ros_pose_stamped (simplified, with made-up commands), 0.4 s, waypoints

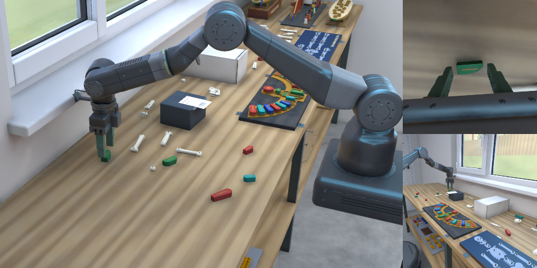R 762 154 35, 0 0 -100, 15 -99 0, 58. Base. Camera 35 1392 833, 30 -83 -47, -94 -35 3
pose: {position: {x: 0.7623, y: 0.1544, z: 0.0350}, orientation: {x: 0.997, y: 0.075, z: 0.000, w: 0.001}}
gripper: {position: 0.0578}
base: {forward: 0.0000, left: 0.0000, turn_left: 0.000}

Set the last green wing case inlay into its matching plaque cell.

pose: {position: {x: 0.7636, y: 0.1543, z: 0.0184}, orientation: {x: 0.997, y: 0.076, z: 0.001, w: 0.001}}
base: {forward: 0.0000, left: 0.0000, turn_left: -0.001}
